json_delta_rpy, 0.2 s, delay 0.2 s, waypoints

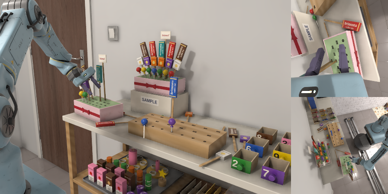R 589 298 142, 32 -60 -73, -85 15 -50, 39. Base. Camera -96 -557 391, 76 60 -25, 62 -78 1

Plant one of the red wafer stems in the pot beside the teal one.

{"arm": {"position": {"x": 19.3, "y": -55.7, "z": -13.6}, "rotation": {"roll": 21.2, "pitch": 5.7, "yaw": -42.6}}, "base": {"forward": 0.1, "left": 0.2, "turn_left": 0.0}}
